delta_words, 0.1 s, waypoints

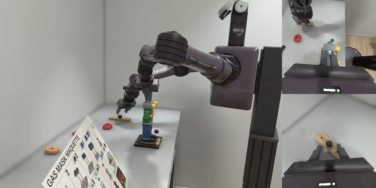R -112 467 1492, -34 77 54, 84 0 54, 53. L 48 288 1171, 12 82 56, 98 0 -21, 9. Base. Camera 536, 1 22 97, 100 -3 0

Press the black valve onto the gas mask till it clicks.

R left 5 down 10 away 5 tipaway 0 L right 0 tipaway 0 close 9 B500500500
